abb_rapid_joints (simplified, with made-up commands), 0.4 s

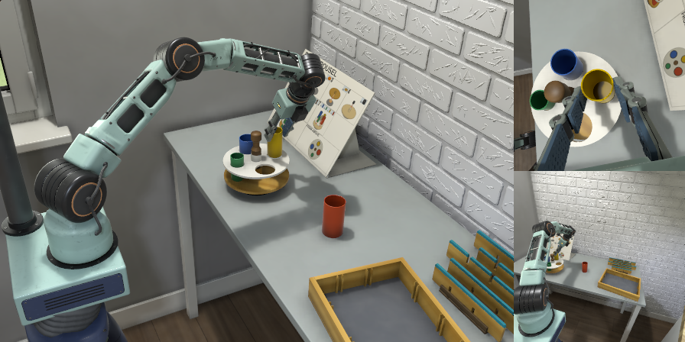R joints -27 54 -29 61 57 76 75, 637 284 175, -5 52 -86, 99 10 0, 44. Torso joints 432. Base. Camera -19 -1025 958, 35 77 -53, 91 -41 0
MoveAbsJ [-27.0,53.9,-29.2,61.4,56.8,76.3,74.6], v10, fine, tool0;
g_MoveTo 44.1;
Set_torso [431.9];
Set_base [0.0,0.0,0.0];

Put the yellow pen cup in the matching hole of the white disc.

MoveAbsJ [-26.7,55.5,-28.1,63.0,57.5,73.5,72.4], v80, fine, tool0;
g_MoveTo 36.5;
Set_base [-0.1,0.1,0.0];
